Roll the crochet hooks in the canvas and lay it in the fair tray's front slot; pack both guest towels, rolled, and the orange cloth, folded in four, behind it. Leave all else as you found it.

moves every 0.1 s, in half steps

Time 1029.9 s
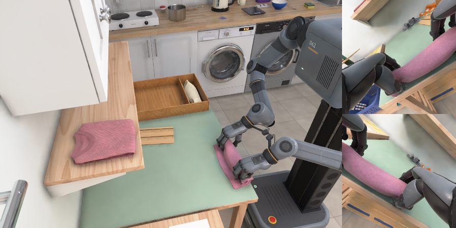C539 R556712445480598493404479482032t517521624i526571625m506570624r487540567e607663542 L564712405478598499596521519022t517472622i525433624m506435624r487460565e679664371

Rt501513497i499492498m500493498r500500497 Li500504500m500505499r500500497
Rt501510498m500494499r500500497 Lt500495499i500504500r500500497
Rt500507499i500496500m500496500r500500497 Lt500495500i500504500m500504500r500500497
Ri500496500m500497500r500500497 Lt500494499r500500497
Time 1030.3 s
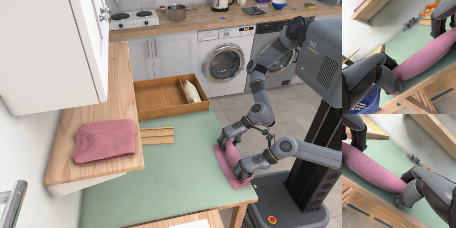C539 R556712445480598493404479482013t518534621i525564623m506563623r487540563e607663542 L564712405478598499596521519014t518468622i525437624m506438623r487460561e679664371

Rt500504499m500496499r500500497 Lt500493499i500504499m500505499
Rt500505499i500495499m500495499r500500497 Li500504499m500505499r500499497
Rm500495499 Li500505499m500505499
Rt500505499i500495499r500501498 Lt500493498m500505499
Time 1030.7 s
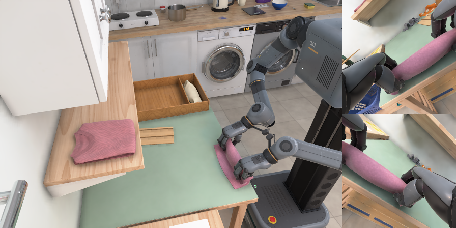C539 R556712445480598493404479482010t517535622i525562624m506561623r487540559e607663542 L564712405478598499596521519012t518467622i525438624m506440623r487459557e679664371

Rt501506499m500495499 Lm500505499r500499499
Ri500495499 Lt500492498i500505499
Rr500501499 Lm500505498r500499499
Rt501507498i500494499m500495498
Rm500494498r500501499 Lr500499500
Rr500501499 Lm500505499
Rt501508498i500494498
Lt500491498
R498500500
Rm500494498 L500504498i500505498m500505498
R498500500 L500502498m500506498
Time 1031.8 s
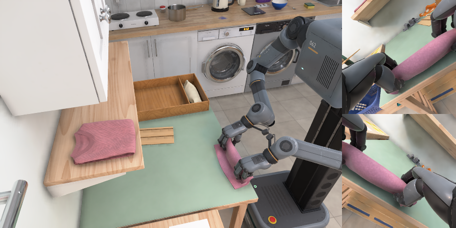C539 R556712445480598493404479482008t517535622i525561624m506560624r486543556e607663542 L564712405478598499596522519011t518467622i525439624m506440624r486457557e679664371

R500496500 L500502498500500498500
R500492500 L500498498
R498490500 L500494498
R498486500 L498488498e495494490
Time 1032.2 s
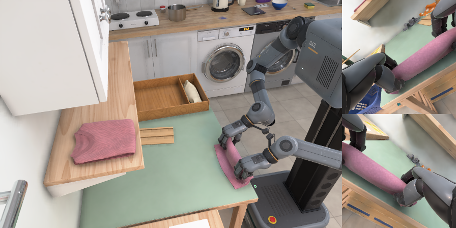C539 R556711445480598493404479482008t517535622i525560624m506559624r486543556e607663542 L564711405479598499596521519011t518467622i525439624m506441624r486457557e678664370

R498480500 L498480500i500506499
R498476500i499494499 L498476500
R498472500 L498474500t500491498
R496468500t501509497i499494498 L496468500t500490497m500506498
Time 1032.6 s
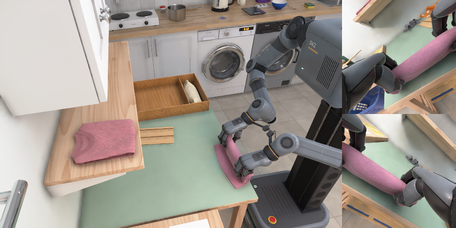C539 R555706445480598493404479482008t517535622i525560625m506559624r486543556e606662542 L563706405479598499596521519010t518467623i525439624m506441624r486457557e677663369

R494462499t501510497i499493498m500494498 L494464499i500506498
R492458499 L492458499
R490452499e482490498 L492452497
R490446497e477490496 L490446497
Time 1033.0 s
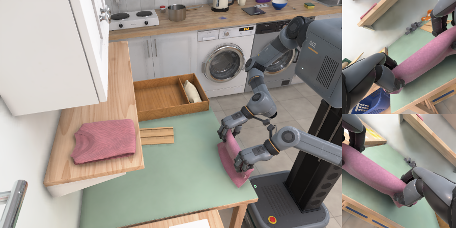C539 R554696445480598493404479482008t517534623i525559625m506559624r486543556e604661542 L562697405479598499596521519010t518467623i525439624m506441624r486457557e675662367

R488442497e479490492 L488440497
R486440497e481492492 L488440497
R488442497t501511497e481492490 L486444497
R490450497e481492490 L488452497
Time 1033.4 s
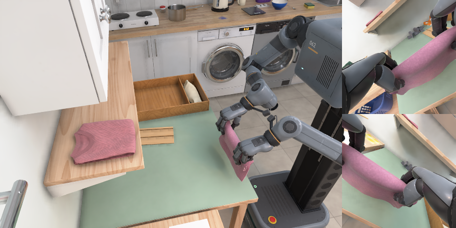C539 R551684444480598493404479481008t517534623i525559625m506559624r486543556e600659540 L559684404479598499596521519010t518467623i525439624m506441624r486457557e669662365

R490458499m500494498 L490456499
R492466499 L492464499
R494474499 L496474498e483494490
R498482498i499493498m500493497 L498484500e487494491
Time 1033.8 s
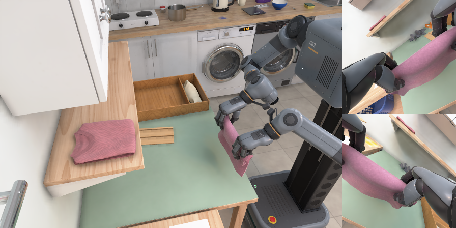C539 R549676444480598493404479481008t517534623i525559625m506558625r486543556e597658539 L557676404479598499596521519010t518467623i525439624m506441624r486457557e664661363

R500492500 L498492500e494498497
L500498500e498500500
hold
hold
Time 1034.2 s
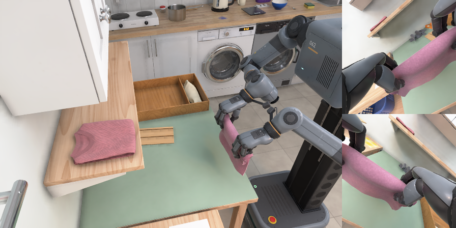C539 R549675444480598493404479481008t517534623i525559625m506558625r486543556e596658538 L557675404479598499596521519010t518467623i525439624m506441624r486457557e664661363

hold
hold
R498502500
hold
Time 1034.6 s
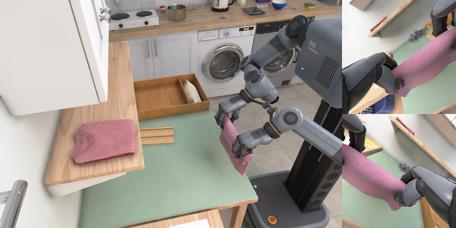C539 R549675444480598493404479481008t517534623i525559625m506558625r486543556e596658538 L557675404479598499596521519010t518467623i525439624m506441624r486457557e664661363

R500500500
hold
hold
hold
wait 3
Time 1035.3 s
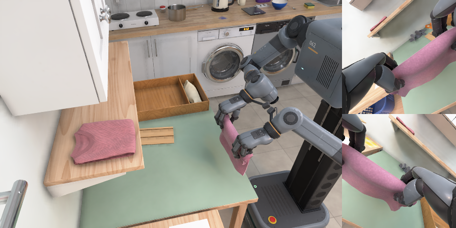C539 R549675444480598493404479481008t517534623i525559625m506558625r486543556e596658538 L557675404479598499596521519010t518467623i525439624m506441624r486457557e664661363

B501500498
B503500489
B507500475
L496500502500502498500 B512500461
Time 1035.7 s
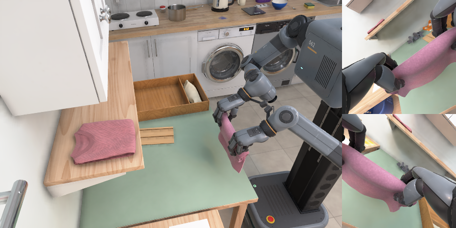C539 R547675447480598494404479484008t517534623i525559625m506558625r486543556e597658540 L554675407479598500597521516010t518467623i525439624m506441624r486457557e659661363

R496502504 B516499450
B519499440
L498500502 B521499433
B522498429
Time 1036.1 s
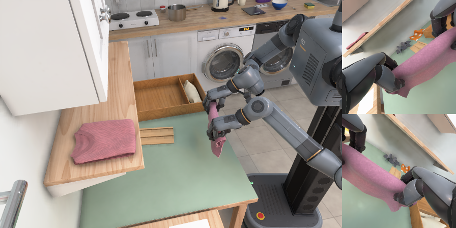C539 R537675471479598498402479504008t517534623i525559625m506558625r486543556e604658551 L535675430480598504598520495010t519467623i525440624m506442624r486457557e633661365

R500500502500502498500 B523498426
L500500502 B524498426
Lt499490497 B523498428
B521498433
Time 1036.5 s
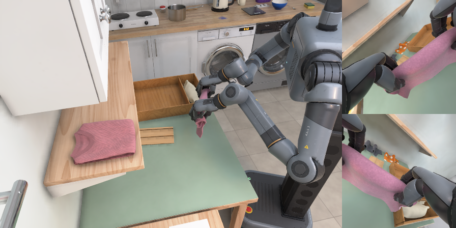C539 R531675500480598502406480527008t516534623i525559625m506558625r486543556e615658562 L520676460482598508594520473009t519467623i525440624m506442624r486457557e601661374

B519499440
R504496498500500502500 B517499450
B513499459
B509499471
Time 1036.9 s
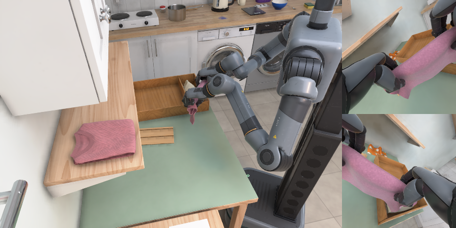C539 R531675518480598505411479540008t516534623i525559625m506558625r486543556e624658568 L515676481483598511589520460009t519467623i525440624m506442624r486457557e580661385

L502498496 B505500485
R502500496
hold
hold
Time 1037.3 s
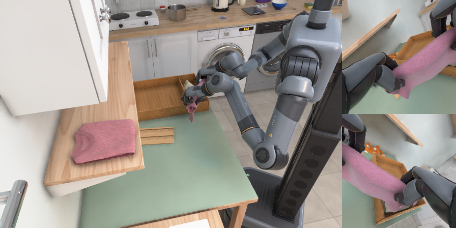C539 R532675520480598506411479542008t516534623i525559625m506558625r486543556e625658569 L515675483483598511589520459009t519467623i525440624m506442624r486457557e577661387

hold
hold
hold
hold
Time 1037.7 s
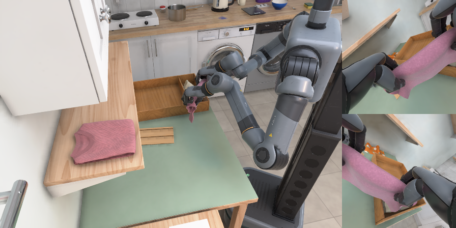C539 R531675520480598506411479542008t516534623i525559625m506558625r486543556e625658569 L515675483483598511589520459009t519467623i525440624m506442624r486457557e577661387

hold
hold
hold
hold
hold
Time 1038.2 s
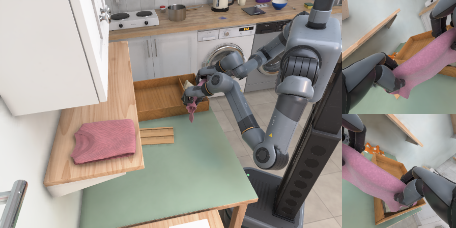C539 R531675520480598506411479542008t516534623i525559625m506558625r486543556e625658569 L515675483483598511589520458009t519467623i525440624m506442624r486457557e577661387

hold
hold
R496500504500498500500 L498498504500498500500
R491498509 L495498507
R486496516500496500500 L491498513500496500500
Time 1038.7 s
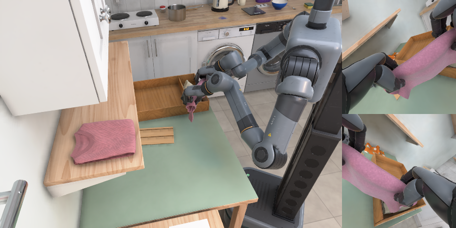C539 R530675521480598505411479540008t516534623i525559625m506558625r486543556e625658569 L514675484483598511589520460009t519467623i525440624m506442624r486457557e576662388

R480496520500492500500 L490498515500494500500
R474496525500490500500 L486496520500492500500
R469498529500490500500 L482496522500490500500
R464496536500488500500 L479496528500488500500
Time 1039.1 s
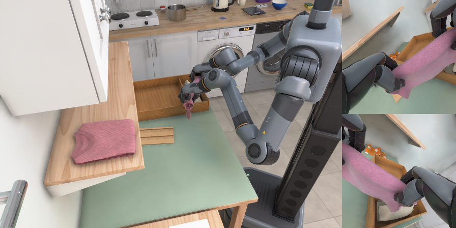C539 R524674527480598504408480533008t516534623i525559625m506558625r486543556e625655572 L510674488482598510592520466009t519467623i525440624m506442624r486457557e573664395

R460496538500486500500 L477496533500486500500
R456496541500486502500e495474525 L475496535500486502500
R456498541498486502500 L473498535500486502500
R456498541498486500500 L473500535500486500500
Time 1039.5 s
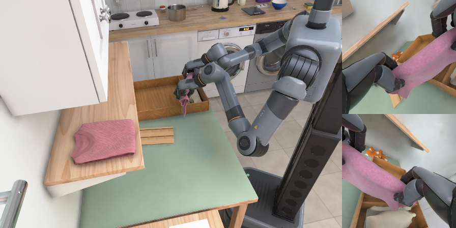C539 R514674536479598501405480523008t517534623i525559625m506558625r486543556e623650577 L505674496481598508595521476009t518467623i525440624m506442624r486457557e567666406

R456498541500486500500t502512496 L475498535500486500500
R454498541500486500500 L473498535500484500500
R450498541500486500500 L472500537500484500500
R446500544500484500500 L470502541500486500500
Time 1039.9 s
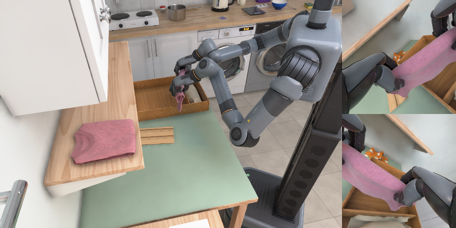C539 R504674544480598499403480512007t517534623i525559625m506558625r486543556e619645580 L499674504481598506597520488009t518467623i525440624m506442624r486457557e563666418

R442502546500484498500 L467502546500486498500
R439504551500484498500e460464506 L465502550502484498500m500506497e472484561
R435504551500484498500e456462503 L465504550502484498500
R437504549500486498500e453464495 L465506550500486498500
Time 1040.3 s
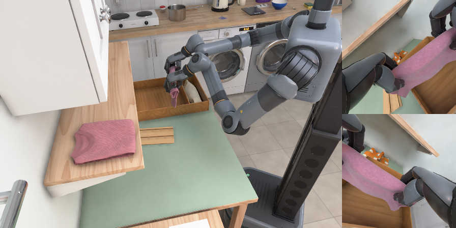C539 R490675555482598497402482500007t518534623i525559625m506558624r486543556e611637581 L491675515482598504598518499009t517467623i525440624m506442624r486457557e557663432

R438506545500486500500 L465504548500486498500
R442506542500484500500 L468506544500484498500e473470551
R450506537502484498500 L472508537502484498500e468464542
R457508529502484498500 L475508529502484500500e469464531
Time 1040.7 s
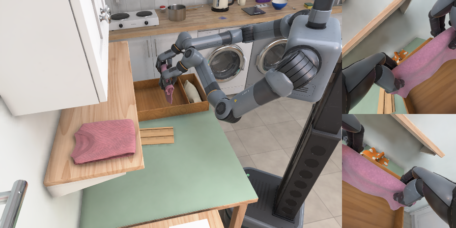C539 R478676564484599495402484489007t518534623i525559625m506558624r486543556e600630577 L484676524483599502598516511010t517467623i525440624m506442624r486457557e551656444

R466510520500486498500t500512497 L480508520500486500500e474468525
R477510510500490498500 L483510510500490498500e480478516
R486510503502494498500 L488512503502494496500e487486507
R490518501502496498500i499492497 L492516501e490490501
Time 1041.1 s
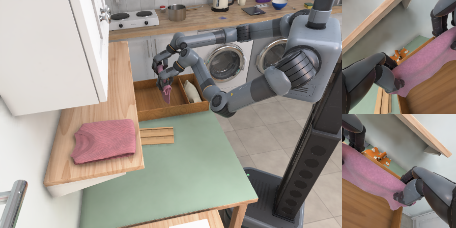C539 R473679566486599494403486482007t518535623i525559625m506558624r486543556e592626572 L480679527485599501597514518010t517467623i525440624m506442624r486457557e547651448

R492524499502498498500t500512496m500493497 L492522499502498498500e492492497
R492530499502500498500 L492530499502500498500
R492534499502500498500 L492534499500500496500
R496534498502500496500 L494532501500500496500
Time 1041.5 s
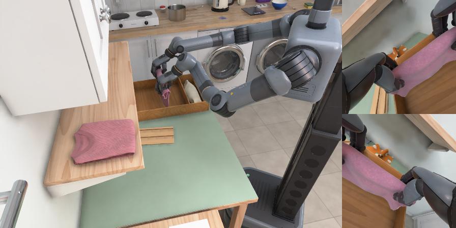C539 R471686566489599494403488481007t518535623i525559625m506557624r486543556e588627566 L479686526488599501598512519010t517467623i525440624m506442624r486457557e546650448

R498530500 L496530500502500498500m500506498
R498526500 L500526498
R498520498 L500520498
R500516498500500498500 L500516500500500498500
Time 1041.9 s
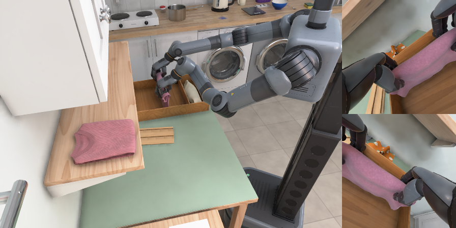C539 R471691566490599495402489481007t518535623i525559625m506557624r486543556e585627561 L478691526488599501598511519010t517467623i525440624m506442624r486457557e547651448

R500512500 L500512500i500506498
L500506500
hold
hold
hold
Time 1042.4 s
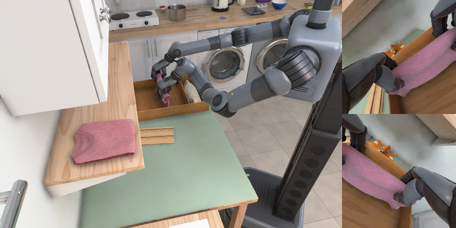C539 R471692566490599495402490481007t518535623i525559625m506557624r486543556e584627560 L478692526489599501598510519010t517467623i525440624m506442624r486457557e547651448

hold
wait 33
R500502500 L500502500
R502504500 L502504500
R502506500 L502506498
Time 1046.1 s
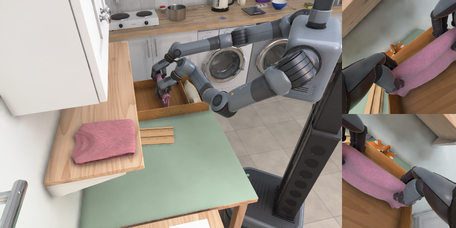C539 R471693566490599495402490482007t518535623i525559625m506557624r486543556e584627560 L478693526489599501598510519010t517467623i525440624m506442624r486457557e547651448

R502510500 L502510498
R500510498 L502510498
R502510498500500498500 L502510498502500498500
R502510498 L502510498
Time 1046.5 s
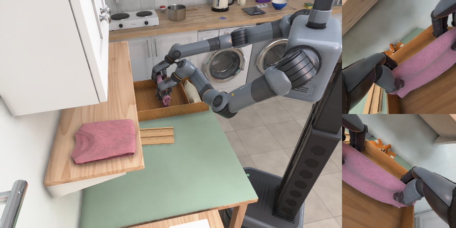C539 R471695566491599494402490482007t518534623i525559625m506557624r486543556e583628558 L479695526490599502598510519010t517467623i525440624m506442624r486457557e548652448

R502510500 L502510498
R504510500502500500500 L504510500
R504512500 L504510500t501489497
R504510502 L504510500
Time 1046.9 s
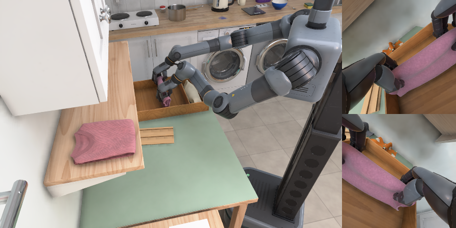C539 R472698566491600495402491481007t518534623i525559625m506557624r486543556e583628557 L479698526490599502598509519010t517467623i525440624m506442624r486457557e549653448

R504508500500500498500 L504510500500500498500
R506510501 L506510499
R506508501 L506508501502500498500
R508506501 L508506501
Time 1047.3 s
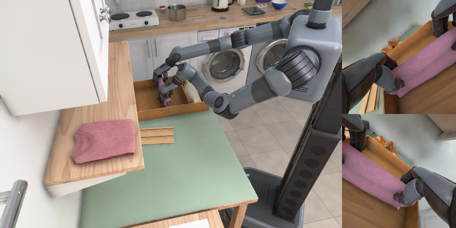C539 R473700566492600495402492482007t518534623i525559625m506557624r486543556e583629557 L480700526491600502598508519010t517467623i525440624m506442624r486457557e549653448

R510504503500500498500 L510504501
R510504503 L510504501500500498500
R510504503 L510504503
R510504501502500498500 L510504501
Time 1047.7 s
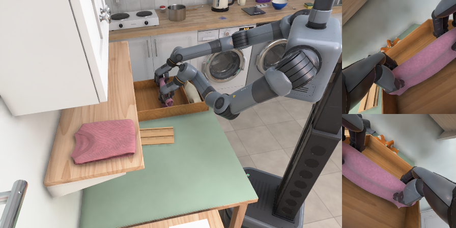C539 R474701566493600495402493482007t518534623i525559625m506557624r486543556e586631560 L482701526492600502598507519010t517467623i525440624m506442624r486457557e550654448

R510504501 L510504501
R510504503 L510504501500500498500
R510504503 L512504501
R510502501 L510502501
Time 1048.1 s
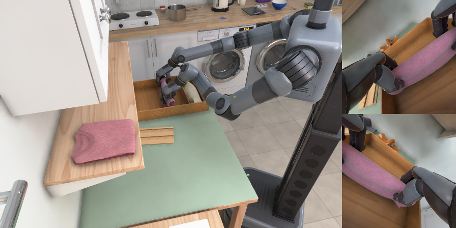C539 R477702567494600496402494482007t518534623i525559625m506557624r486543556e588632562 L485702527493600502598506518010t517467623i525440624m506442624r486457557e551655447

R512504503500500498500 L510504501
R512504503 L510504501500500498500
R510504501 L510504501
R510504501 L510504503502500498500
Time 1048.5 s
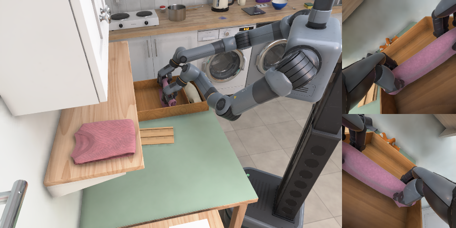C539 R479703567495600496402495482007t518534623i525559625m506557624r486543556e591634565 L487703527494600502598505518010t517467623i525440624m506442624r486457557e552656447

R510504501500500498500 L510506503
R510504501 L510504501
R508504503500500498500 L510504501500500498500
R508506503 L510504501
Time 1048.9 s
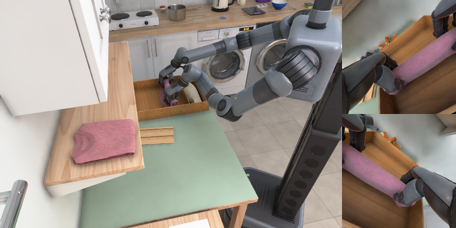C539 R481704568496600496402496482007t518534623i525559625m506557624r486543556e592635566 L489704528495600503598504518010t517467623i525440624m506442624r486457557e553656447

R508506501502498498500 L510506501500500498500e498500498
R510506501 L510506501502500498500
R510504501500500498500 L508506501
R510506503500500496500 L508506501500500498500
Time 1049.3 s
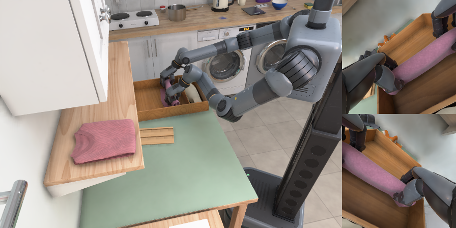C539 R484705568498600496402497481007t518534623i525559625m506557624r486543556e594635568 L491705528496600504598503519010t517467623i525440624m506442624r486457557e553657447

R508506503 L510506501500500496500
R508506501500500498500 L510506501
R510506501 L508506501500500498500
R508506501502500498500e505496508 L508506501500500498500
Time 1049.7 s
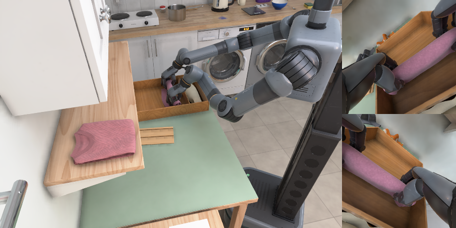C539 R486707568500600496402499481007t518534623i525559625m506557624r486543556e595636568 L493707528498600503598501518010t517468623i525441624m506442624r486457557e554657447

R508506501 L508506501502500498500
R508504501500500498500 L508506501502500498500
R508506501 L508506499
R506506501500500498500 L506506501500500498500
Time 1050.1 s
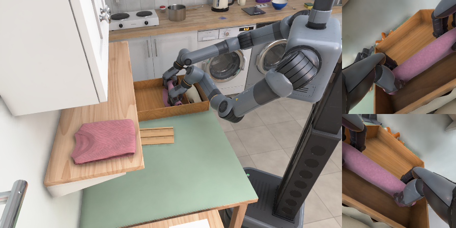C539 R487708569501600497402501481007t518534623i525559625m506557624r486543556e596636570 L495708529500600504598499518010t517468623i525441624m506442624r486457557e555658447

R504506502 L504506502
R504504502 L504504500
L504504500500500498500
R502502500500500498500 L502504500
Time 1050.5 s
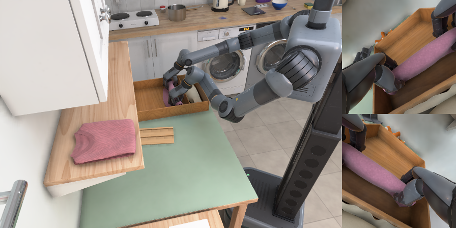C539 R488709569502600497402501481007t518534623i525559625m506557624r486543556e596636570 L496709529501600504598499518010t517468623i525441624m506442624r486457557e555658447

hold
hold
hold
hold
R500498502502500498500 L502502500502500498500
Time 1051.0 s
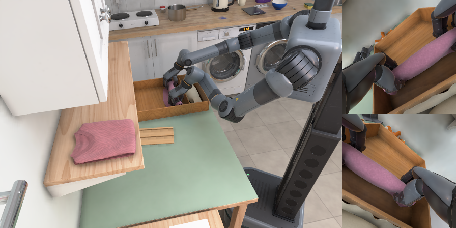C539 R488709569503600497402502481007t518534623i525559625m506557624r486543556e596636569 L496709529501600504598498518010t517468623i525441624m506442624r486457557e555658447

R502498502502500496500 L504500500502498496500
R504496502502500496500 L504500500501498494500
R504496502501500494500 L504498502501500492500
R504494504501500494500 L506498503501500492500
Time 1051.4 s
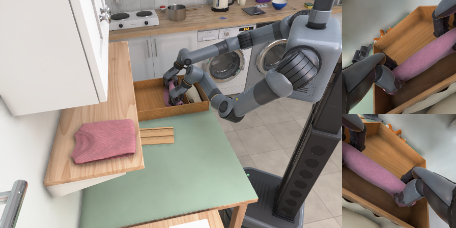C539 R489709569506600498402506481007t518534623i525559625m506557624r486543556e595635569 L497709529505600505598494519010t517468623i525441624m506442624r486457557e555658448

R506496503501500492500 L508498503501500492500m500506498
R508498501501500492500 L508500501501500492500e492494497
R508500501501500492500 L508500501501500492500e487492493
R508500501503500492500 L508500501503500492500e489494495
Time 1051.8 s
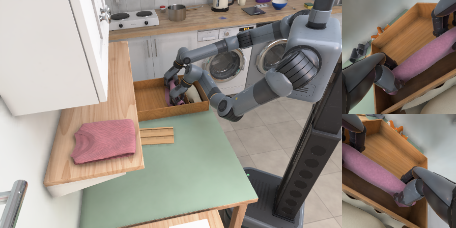C539 R491708570512599499402511482007t518534623i525558625m506557624r486543556e594634569 L499708530511599506597488519010t517468623i525441624m506443624r486457557e554657448

R508500501503500492500 L508502501501500494500e494496497
R506500501501500494500 L508502501501500494500
R506502501 L506500501501500494500
R504500502500500496500 L506502501
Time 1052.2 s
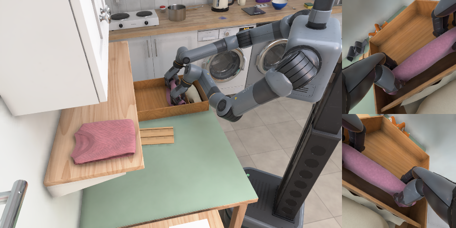C539 R492708570516599500403516482007t518534623i525558624m506557624r486543556e594633569 L500708530516598507597483519010t517468623i525441624m506443624r486457557e553657447

R504500502 L504502500500500498500
hold
L500500500
hold
hold
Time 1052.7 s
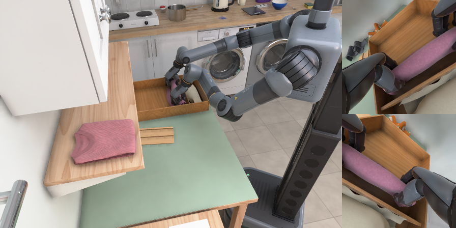C539 R493708570518598500403517482007t518534623i525558624m506557624r486543556e593633569 L501709530517598507597482519010t517468623i525441624m506443624r486457557e553657447

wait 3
R498500500500498502500 L500500500500500502500
L498498498t501489497i500505499m500505498
R498498498500500502500t500510497i500495498m500497498r500499502 L498498498500500502500t501491497i500504499m500504498
R498498498498500504500t499503499i500500499m500502500r500497506 L498500498500500504500t501491498m500504499
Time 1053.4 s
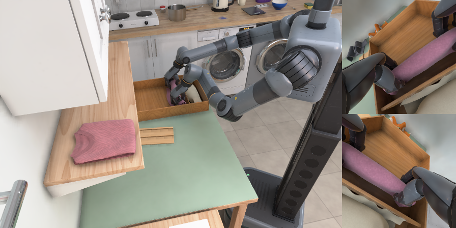C539 R493708570516599500403516481007t518534623i525558624m506557624r486543557e594633569 L500708530515599507597484519010t517468623i525441624m506443624r486457557e553657447

R498498500498500504500t499496500i500505500m500507500r500498506 L498500498498500504500t501494498i500501499m500501499r500501502
R496498500500500504500t499498500i500503500m500504500r500499506 L496498500498500504500t500498500i500498500m500497500r500503506
R494498499500500504500t499492500i501508500m500509500r500500506 L496498500t500505500i501492501m500491500r500501507
R496500498498500504500t499496500i500505500m500504500r500500504 L494498499500500504500t500502500i500496500m500494500r500501506
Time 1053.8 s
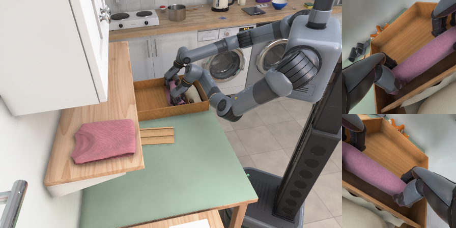C539 R492708570513599500403513481018t517530624i525564624m506564624r487540565e594634569 L500708530513599506597487519016t517470623i525437624m506438624r487459562e553657447

R494498499498500504500t499491500i501507500m500506500 L494498499499500506500t500508500i501492500m500490500r500501505
R494498499498500504500t500497500i500502500m500502500 L494500499t499504500i500498500m500497500r500501503
R492498497498500504500t500495500i500505500m500506500 L492500499500500504500t499509500i501494500m500494500
R492500499500500504500t500499500i500502500m500503500 L492500497500500504500t500503500i500498500m500498500
